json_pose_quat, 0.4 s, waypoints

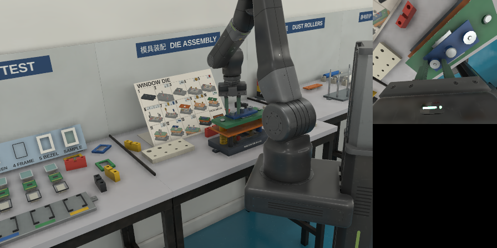R 309 -285 156, 0 0 -100, -95 -31 0, 34. Base. Camera -31 966 600, 38 -86 -35, -92 -38 -7
{"arm": {"position": [0.309, -0.285, 0.156], "rotation": [0.002, 0.810, -0.587, 0.000], "gripper": 0.034}, "base": [0.000, 0.000, 0.000]}

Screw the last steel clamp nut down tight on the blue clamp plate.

{"arm": {"rotation": [0.002, 0.809, -0.587, 0.000], "gripper": 0.000}}
